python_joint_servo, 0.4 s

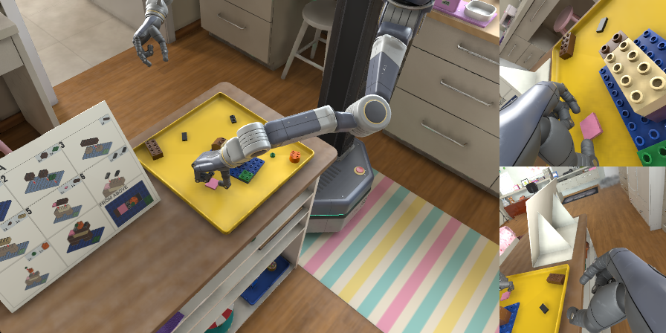R joints 83 103 -117 93 6 25 150, 520 -333 165, 21 79 -57, 97 -25 0, 23, tips 15 20 125, 15 73 125, 7 44 74, -10 41 66, -22 39 59. L joints 15 66 -65 45 81 -59 -59, 655 39 15, 16 5 -99, -28 96 0, 25, tips 17 -19 106, 16 -75 108, 6 -43 75, -10 -40 66, -22 -39 59. Torso joints 429. Base. Camera 1109 572 916, -49 -42 -77, -68 73 3
right.servo_j([1.445, 1.793, -2.046, 1.618, 0.101, 0.443, 2.625])
right.gripper.move(0.023)
right.move_thumb(0.015, 0.020, 0.125)
right.move_index(0.015, 0.073, 0.125)
right.move_middle(0.007, 0.044, 0.074)
right.move_ring(-0.010, 0.041, 0.066)
right.move_little(-0.022, 0.039, 0.059)
left.servo_j([0.260, 1.154, -1.140, 0.794, 1.420, -1.027, -1.025])
left.gripper.move(0.025)
left.move_thumb(0.017, -0.019, 0.106)
left.move_index(0.016, -0.075, 0.108)
left.move_middle(0.006, -0.043, 0.075)
left.move_ring(-0.010, -0.040, 0.066)
left.move_little(-0.022, -0.039, 0.059)
torso.move(0.429)
base.move(0.000, 0.000, 0.000)

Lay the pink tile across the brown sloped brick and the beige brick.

right.move_middle(0.006, 0.044, 0.073)
right.move_little(-0.021, 0.039, 0.059)
left.servo_j([0.249, 1.130, -1.141, 0.765, 1.418, -0.997, -1.059])
left.move_thumb(0.016, -0.019, 0.106)
left.move_index(0.017, -0.075, 0.108)
left.move_ring(-0.010, -0.040, 0.067)
left.move_little(-0.021, -0.039, 0.059)
